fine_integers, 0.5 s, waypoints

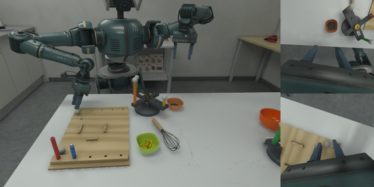R 328 -320 811, 11 -39 -91, -96 -27 -1, 36. L 379 228 1021, 0 0 -100, -46 -89 0, 64. Base. Camera 1106 -262 1265, -83 30 -48, 34 94 1
32805,-31984,81094,22724,-17252,4866,3579,37929,22812,102060,30529,-7363,-59,6362,0,0,0

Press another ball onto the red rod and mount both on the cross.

33226,-31881,78238,22721,-17247,4868,3578,37945,22793,102035,30530,-7366,-61,6362,-17,-3,0
